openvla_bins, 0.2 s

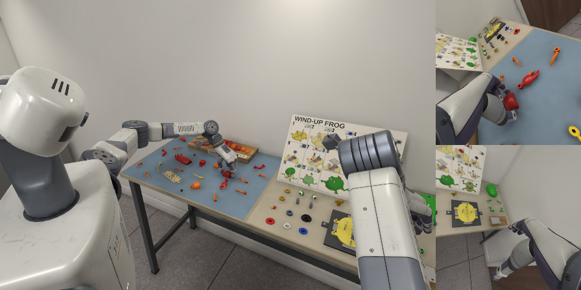R 327 166 503, 3 88 48, 96 -17 24, 96, tips 15 -12 123, 21 106 124, 4 106 125, -13 107 122, -28 104 102. L 43 132 1157, 3 88 48, -82 -26 52, 24, tips 15 -20 124, 15 -73 126, 6 -44 74, -10 -40 66, -22 -39 59. Base. Camera 685, -3 -88 -48

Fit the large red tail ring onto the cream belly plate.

128 128 128 128 128 128 255 128 128 128 128 128 128 128 128 128 128 128 128 128 128 128 128 126 127 128 128 128 21 128 126 128 128 130 128 128 128 127 128 128 127 128 127 127 128 128 128
